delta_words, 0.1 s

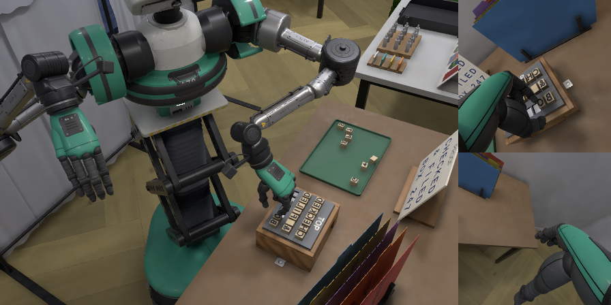R -291 589 561, 0 100 0, 48 0 -88, 96, tips 15 -12 123, 21 106 124, 4 106 125, -13 107 122, -28 104 102. L 72 833 648, -8 100 4, -84 -9 53, 15, tips 15 -26 124, 15 -68 125, 7 -43 69, -10 -41 60, -22 -41 54. Base. Camera 954, -3 70 72, 100 5 0

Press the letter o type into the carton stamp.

R right 0t500500500i500500500m500500500r500500500 L left 3 down 7 away 3 tipaway 0 close 1t500500500i500500500m500501503r500500504l501502504
